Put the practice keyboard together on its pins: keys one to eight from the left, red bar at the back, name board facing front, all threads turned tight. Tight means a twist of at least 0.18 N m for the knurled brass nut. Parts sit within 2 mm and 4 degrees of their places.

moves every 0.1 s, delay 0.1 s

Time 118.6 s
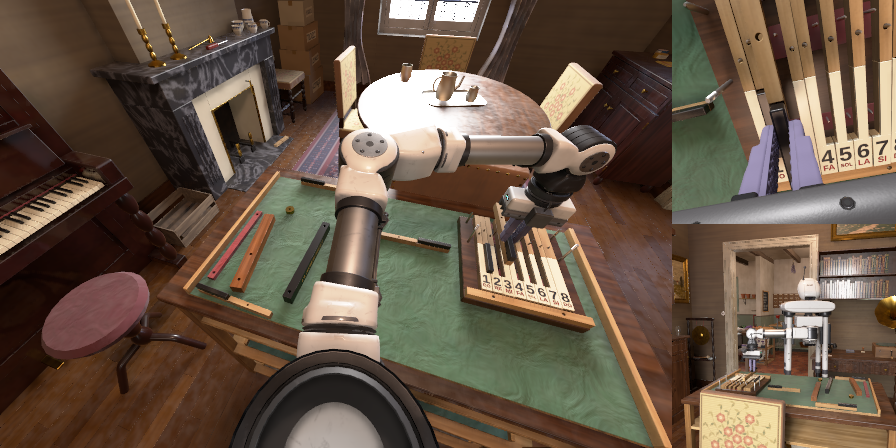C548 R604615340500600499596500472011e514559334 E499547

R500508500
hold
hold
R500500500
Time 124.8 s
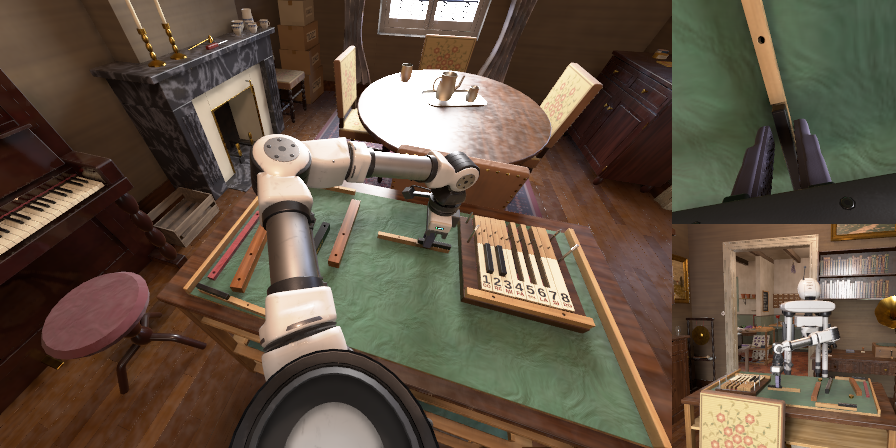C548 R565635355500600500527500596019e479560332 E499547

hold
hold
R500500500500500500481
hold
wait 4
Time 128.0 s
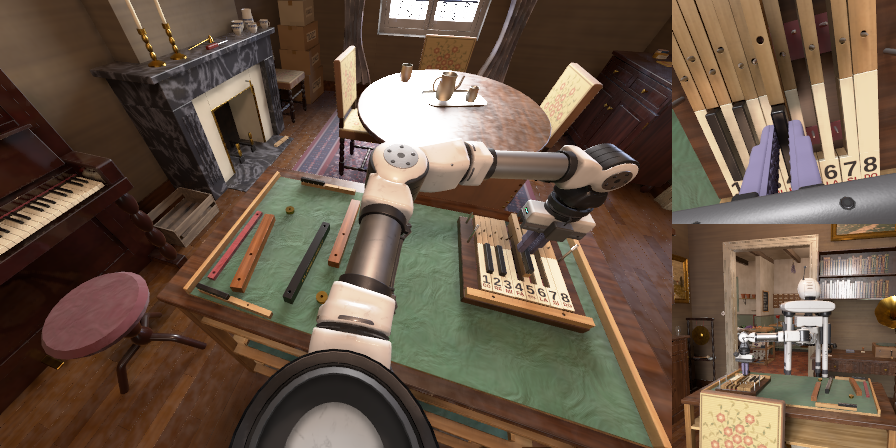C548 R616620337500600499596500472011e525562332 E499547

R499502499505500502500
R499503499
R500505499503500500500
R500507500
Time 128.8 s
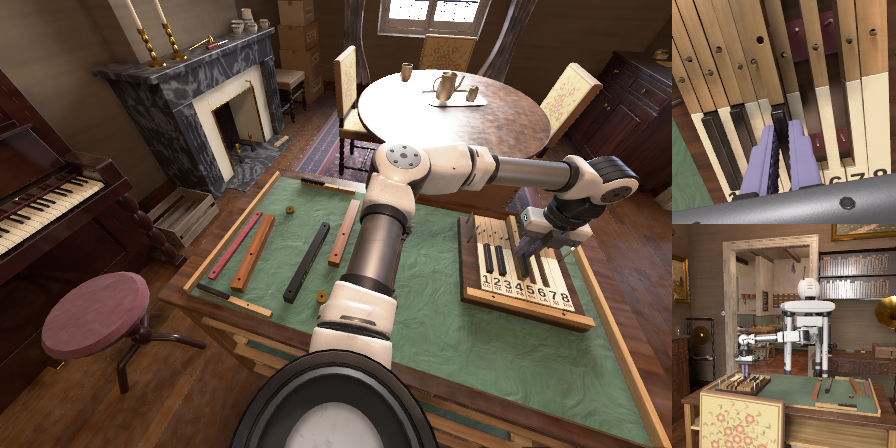C548 R615624337498600505596503472011e526563332 E499547

R500509500496500501500
R500508500
R500506500
R500504500
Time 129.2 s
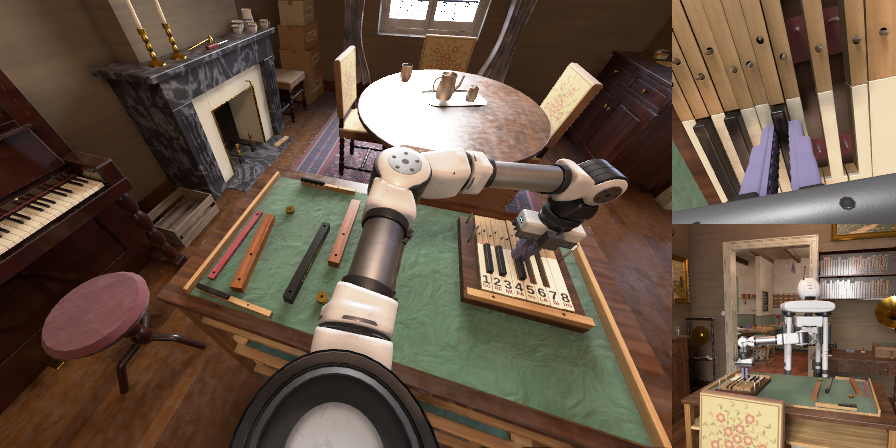C548 R615628337497600500596503472011e527565332 E499547

hold
hold
R500501500500500500510
R500501500500500500504e499505501
Re499505501
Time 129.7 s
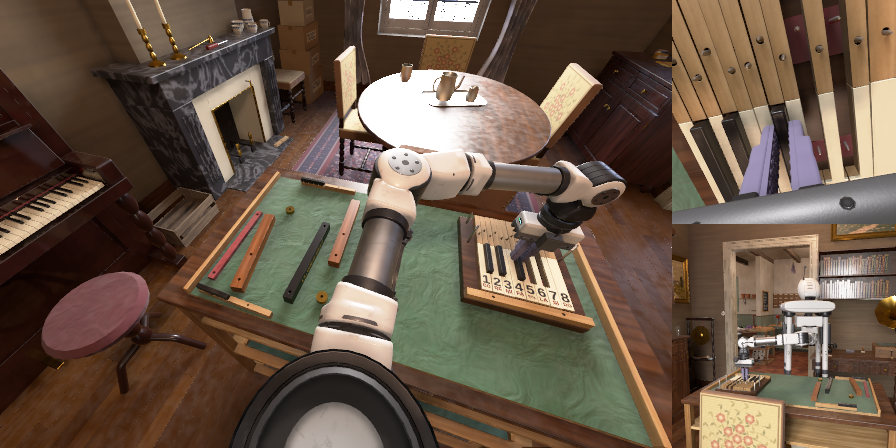C548 R616628337497600500596503472011e527566332 E499547

hold
hold
hold
hold
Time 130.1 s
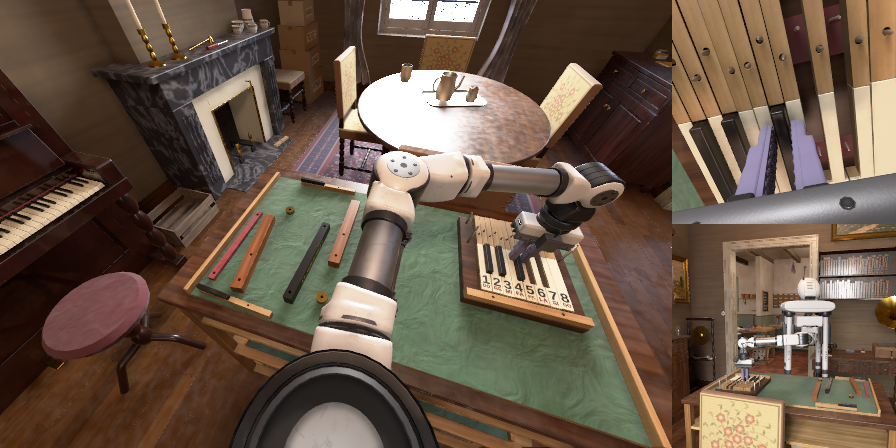C548 R615629337497600500596503472015e527567332 E499547

hold
R500494500
R499486501500500500505
R496473503500501500500
R490465507500503500500
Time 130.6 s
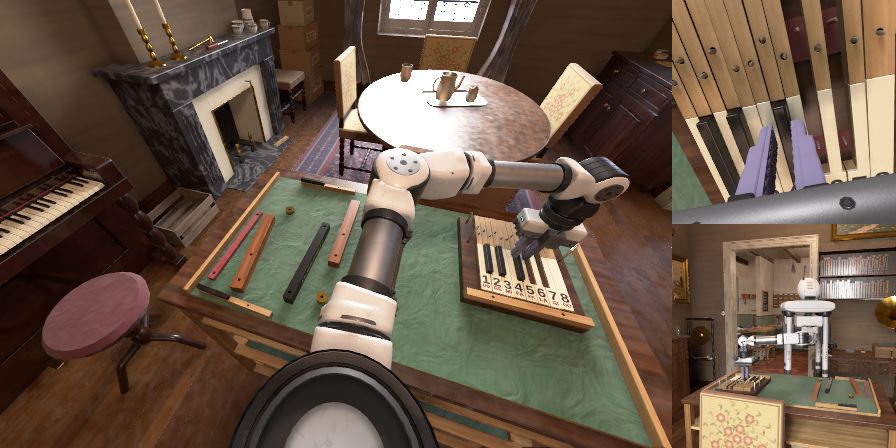C548 R615625337497600500596503472015e527566332 E499547

R479470514500507500500
R467483522500512500500
R457493528500515500500
R451498532499517500500
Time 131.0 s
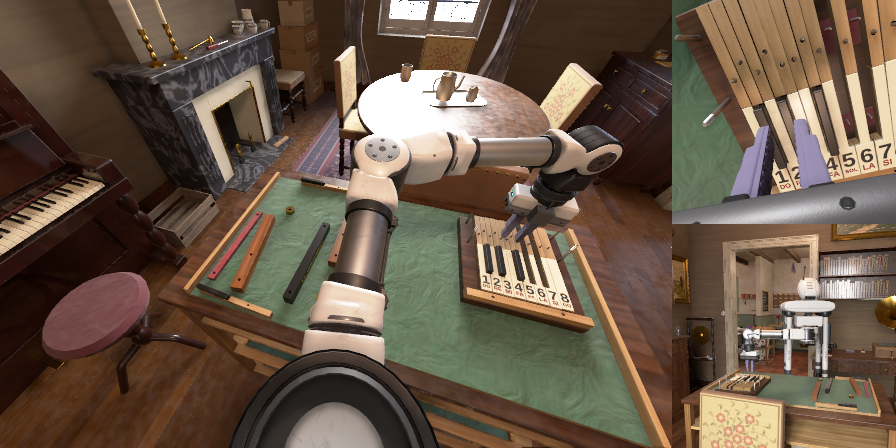C548 R604614344498600501591503459020e518560333 E499547

R448500534499518500500
R448501534500518500500
R448500534500518500500
R448500534500518500500
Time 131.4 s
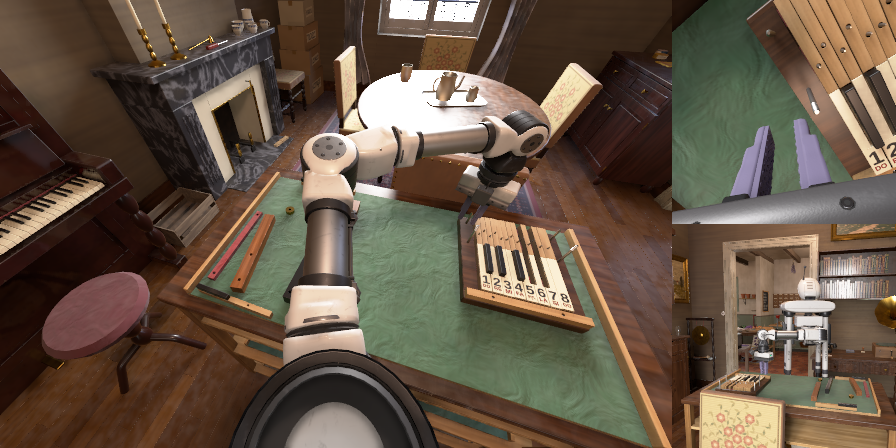C548 R582614359498600501578502437020e499561335 E499547

R447500534500518500500
R448500534499519500500
R448500534499519500500
R448501534500518500500
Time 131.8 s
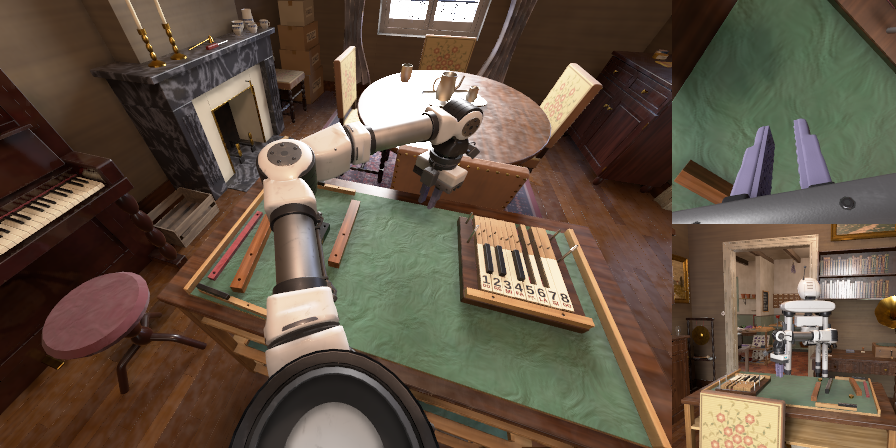C548 R560614374499600501558501418020e481562333 E499547

R447500534500518500500e473508493
R448500534500519500500
R448501534500519500500
R448500534500518500500
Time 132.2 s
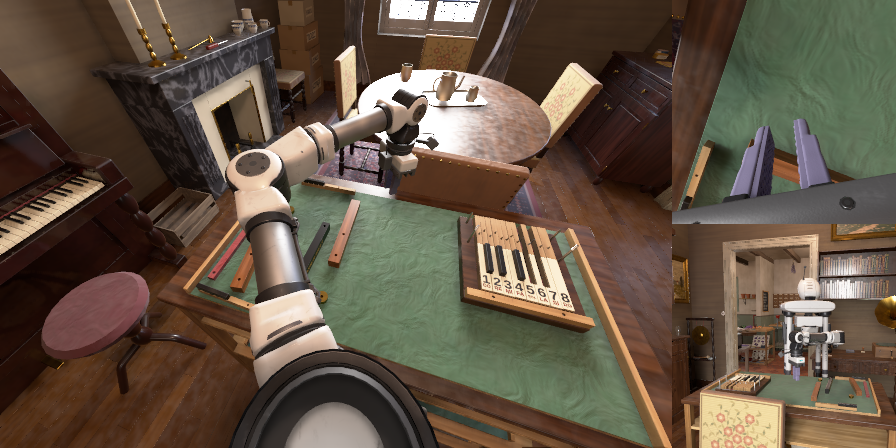C548 R537614388500600501534501406020e470565330 E499547

R448500534500518500500
R448500534500519500500
R447500534500519500500
R447500534500518500500
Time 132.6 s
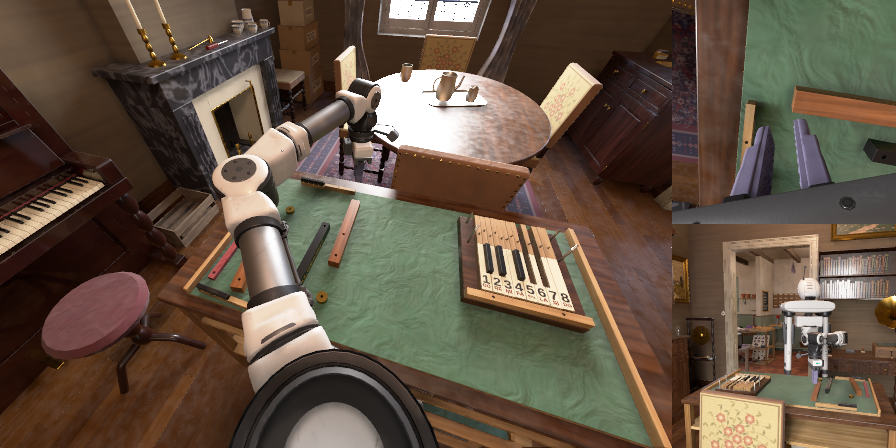C548 R515614403501600501507500400020e464567328 E499547

R448501534500518501500
R451505533500518501500
R458516528500515500500
R467526522500512500500
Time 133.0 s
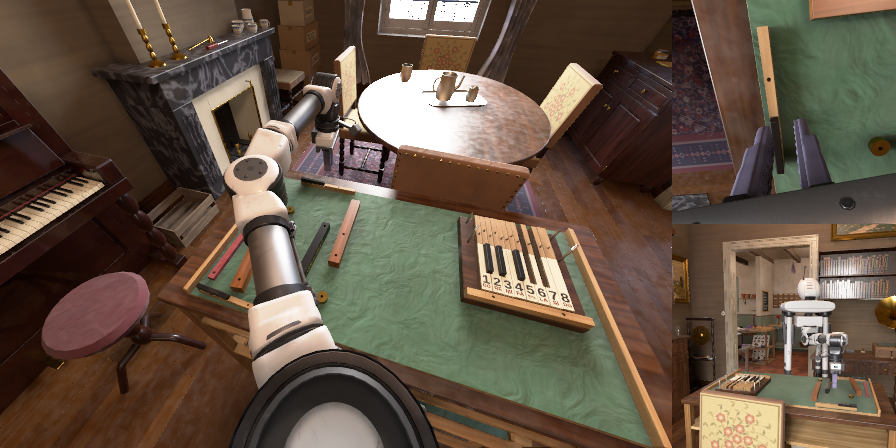C548 R493615417502600500481500402020e468568330 E499547

R479524514500508501500
R491516507501504501500
R498507503501502501500
hold
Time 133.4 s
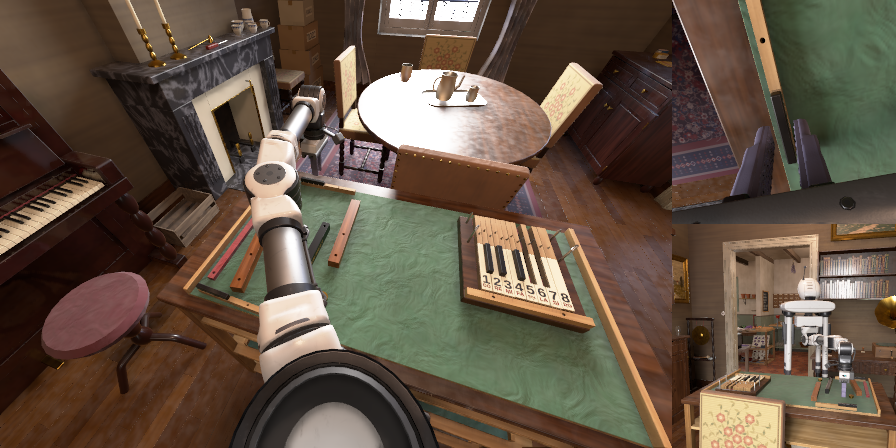C548 R485624422501600500472500404020e474572332 E499547

hold
hold
R500505501
R500511502
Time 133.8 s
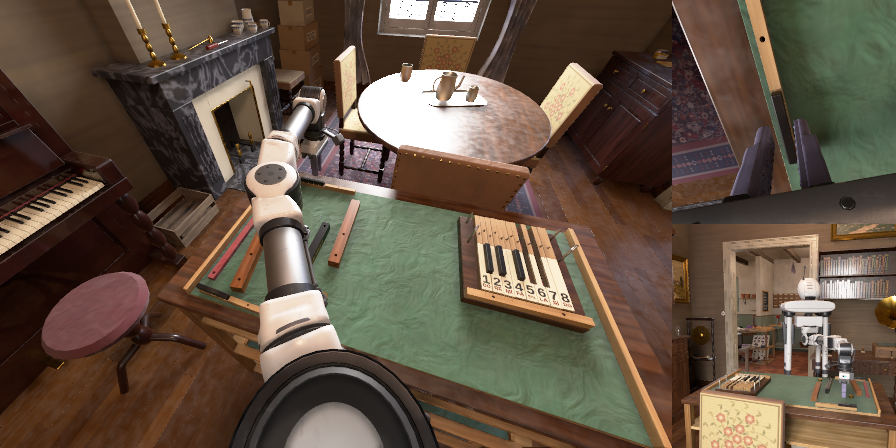C548 R485624422501600500472500404020e474572332 E499547

R501516502
R501518501
R500516500
R500514500
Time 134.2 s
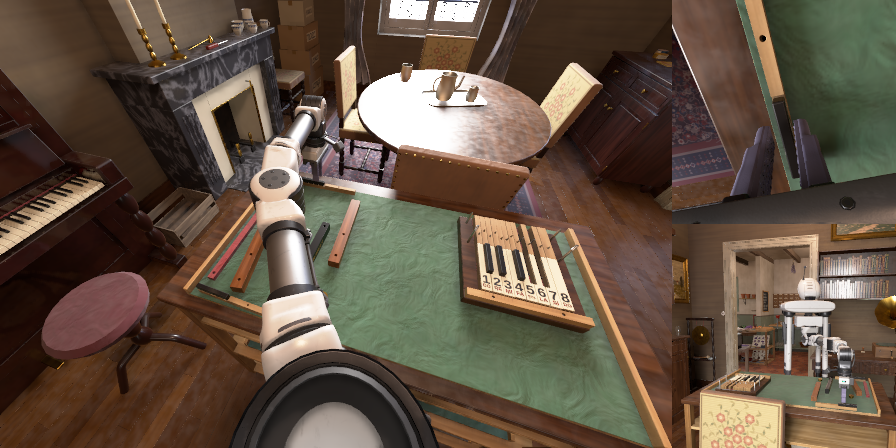C548 R485631422501600500472500404020e475575333 E499547

R500510500
R500506500
hold
R500500500
